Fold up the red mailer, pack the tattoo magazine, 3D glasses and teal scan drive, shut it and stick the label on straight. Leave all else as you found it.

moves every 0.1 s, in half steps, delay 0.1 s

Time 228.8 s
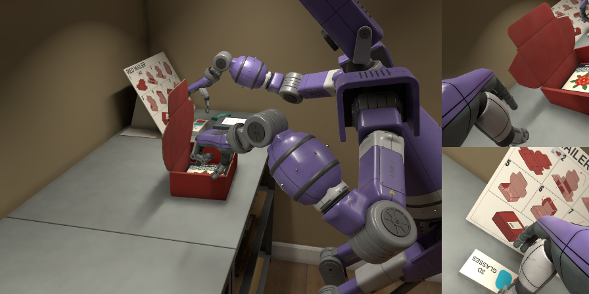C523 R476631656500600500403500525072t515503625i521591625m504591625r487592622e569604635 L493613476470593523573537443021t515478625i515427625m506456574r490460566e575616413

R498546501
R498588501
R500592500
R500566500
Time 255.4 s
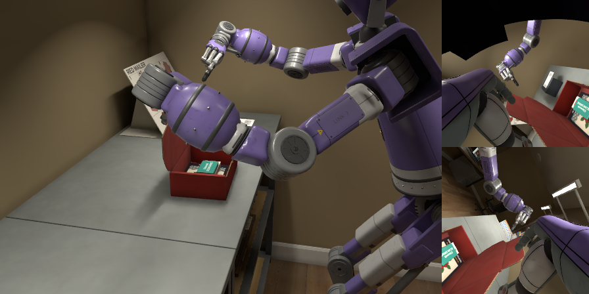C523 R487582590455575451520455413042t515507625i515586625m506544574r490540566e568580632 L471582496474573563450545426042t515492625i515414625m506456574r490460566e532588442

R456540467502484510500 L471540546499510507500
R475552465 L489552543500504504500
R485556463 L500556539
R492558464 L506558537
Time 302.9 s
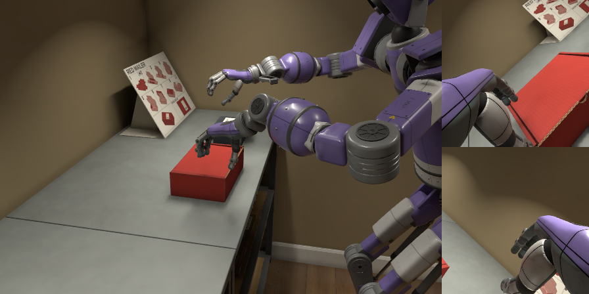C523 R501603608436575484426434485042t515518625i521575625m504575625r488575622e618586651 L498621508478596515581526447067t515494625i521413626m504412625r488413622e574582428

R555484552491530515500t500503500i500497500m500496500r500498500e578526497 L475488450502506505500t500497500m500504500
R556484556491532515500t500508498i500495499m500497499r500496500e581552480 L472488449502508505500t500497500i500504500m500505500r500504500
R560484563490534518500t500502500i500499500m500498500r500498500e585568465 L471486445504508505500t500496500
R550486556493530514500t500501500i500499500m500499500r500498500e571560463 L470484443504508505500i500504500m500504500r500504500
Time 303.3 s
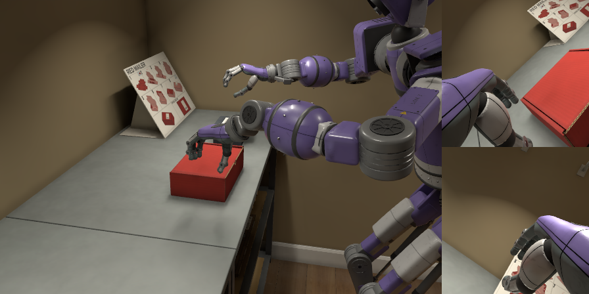C523 R513599619425566494434425505034t515523624i521571625m504573625r488571622e635594648 L492617497475595519577531444058t515491625i521418626m504418625r488417622e577578423

R527496536496518506500t501509498i500495499m500497499r500499500 L471486441502508505500t500496500m500503500r500503500
R507502515t500501500i500499500m500498500 L475488454502506505500t500496500
Rt500503500i500499500 L487496475t500495500i500503500m500502500
Rt500511498i500494499m500496499 Lt500499500i501500500m500501500
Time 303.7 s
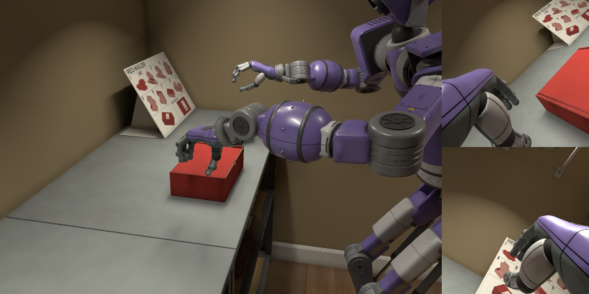C523 R517598623423564499437423511029t515526624i521570625m504571625r488570622e640598645 L487615487473594521573534441050t515486625i521421626m504421626r488420622e579576421

Rt500500501i500500501m499500500
Rt500495501m500500501 Lt500501500i500499500m500499500
Ri500503501m500501501
hold
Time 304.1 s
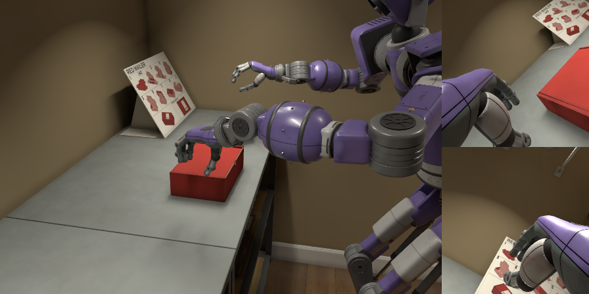C523 R517598623423564499437423511029t515525624i521569626m504570626r488570622e640599645 L487615487473594521573534441050t515486625i521421626m504421626r488420622e579576421

hold
L501502502
hold
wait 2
B497501499
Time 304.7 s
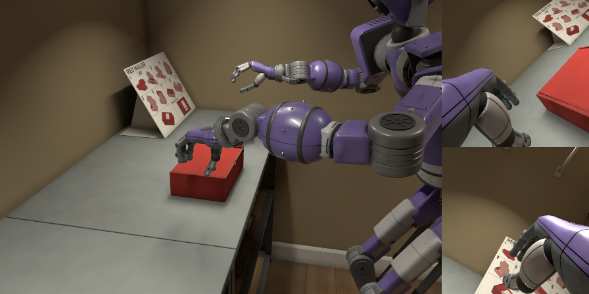C523 R517598623423564499437423511030t515524624i521569626m504570625r488570622e640599645 L487615487473594521573534441050t515486625i521421626m504420626r488420622e579576421

B486505494
B472511489
B462515485
B463515485
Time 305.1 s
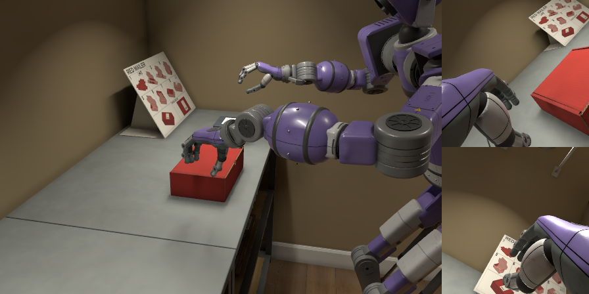C523 R526599623423564501437424512030t515524624i521569626m504570625r488570622e647599643 L493616488474594522572534440050t515486625i521421626m504420626r488420622e583576420

B472511489
hold
hold
L493504503
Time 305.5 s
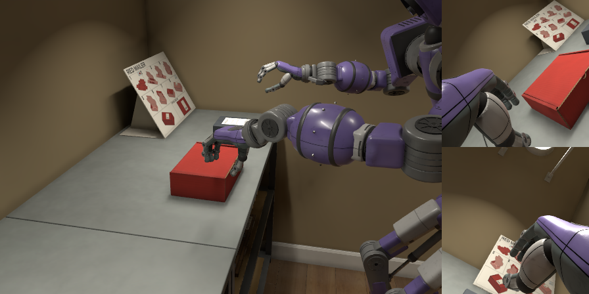C523 R539598622423564503437423514030t515524624i521569626m504570625r488570622e662599638 L502615487474594523570534438050t515486625i521421626m504420626r488420622e591576417

hold
hold
hold
hold
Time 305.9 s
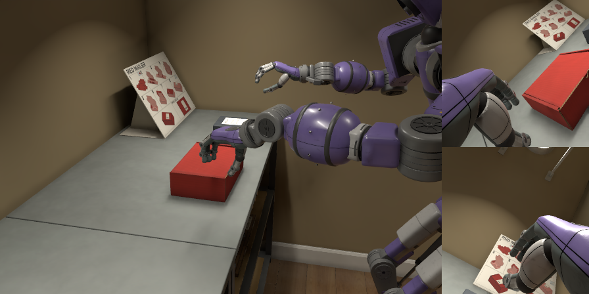C523 R538598622423564503437423514030t515524624i521569626m504570625r488570622e661599638 L502615487474594523571534438050t515486625i521421626m504420626r488420622e590576417

hold
hold
hold
R500508500e499514494 L500508500e501516502
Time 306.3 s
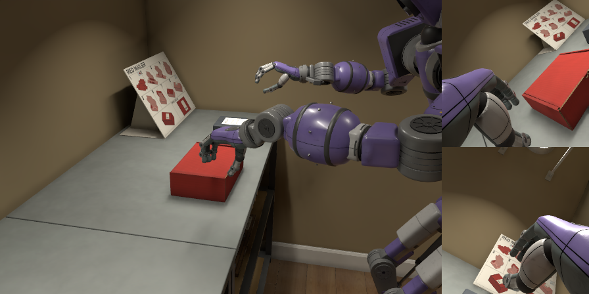C523 R538598622423564503437423514030t515524624i521569626m504570625r488570622e662599638 L502615487474594523571534438050t515486625i521421626m504420626r488420622e590576417

R500522500e500540485 L500524500e502548504
R500540500499500498500e498564481 L500542500499500498500e502574505
R500550500e499576478 L502550499e503586507
R500552500e499576474 L500554500e504586509
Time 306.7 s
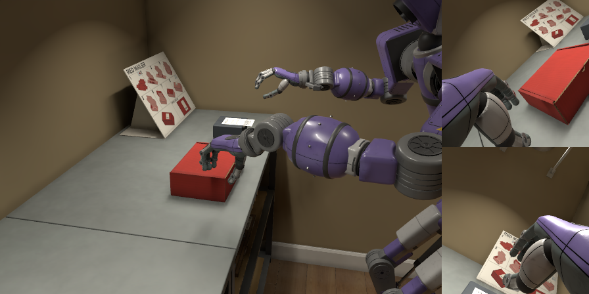C523 R538606622424565503436424514030t515524624i521569626m504570625r488570622e662610634 L502623487475594522571533438051t515486625i521421626m504420626r488420622e591589418

R500546500e500566480 L500548500e503574507
R500540500e498558486 L498540501e501564506
R500540500e499556487 L498536501e501562506
R500540500e498558486 L500538500e502566508
